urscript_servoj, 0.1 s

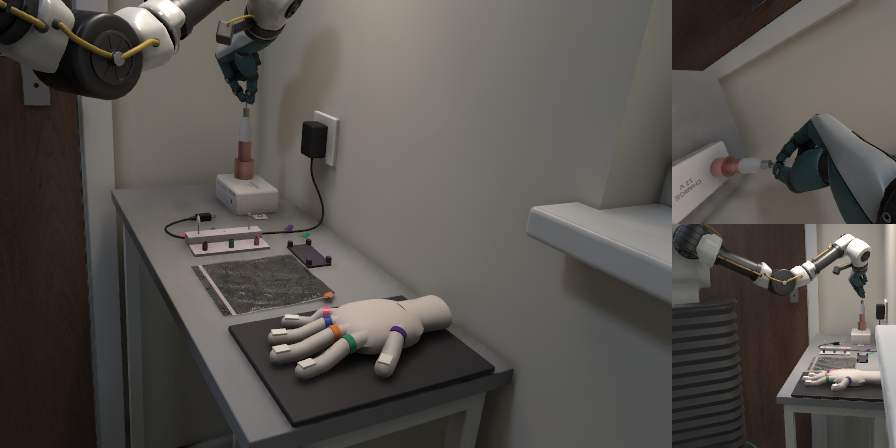R joints 59 2 64 40 -90 -82, 690 -137 197, 42 3 -91, 10 99 8, 0, tips 15 38 124, 16 55 126, 7 44 67, -10 42 60, -21 40 55. Torso joints 330. Base. Camera -149 -781 345, 83 44 -34, 49 -87 9
servoj([1.0255, 0.0324, 1.1223, 0.6959, -1.5764, -1.4237])
rq_move(255)
set_thumb([0.015, 0.038, 0.124])
set_index([0.016, 0.055, 0.126])
set_middle([0.007, 0.044, 0.067])
set_ring([-0.010, 0.042, 0.060])
set_little([-0.021, 0.040, 0.055])
set_torso([0.330])
set_base([0.000, 0.000, 0.0000])

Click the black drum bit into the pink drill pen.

servoj([1.0273, 0.0317, 1.1346, 0.6949, -1.5873, -1.4137])
set_thumb([0.016, 0.043, 0.123])
set_index([0.017, 0.050, 0.124])
set_middle([0.007, 0.044, 0.066])
set_ring([-0.011, 0.042, 0.059])
set_little([-0.021, 0.040, 0.054])
set_base([0.000, 0.000, 0.0002])
